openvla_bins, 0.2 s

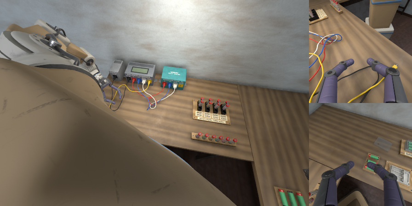R 559 290 402, 63 30 71, 16 85 -50, 31, tips 0 -24 146, 0 24 146. L -234 -21 719, 57 76 32, -68 65 -33, 31, tips 0 24 146, 0 -24 146. Base. Head 45 60. Camera 1512, 0 -50 -86

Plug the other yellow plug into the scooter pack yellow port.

128 128 128 128 128 128 63 128 128 128 128 128 128 112 138 122 128 151 175 64 128 128 128 128 128 128 128 128 128 128 128
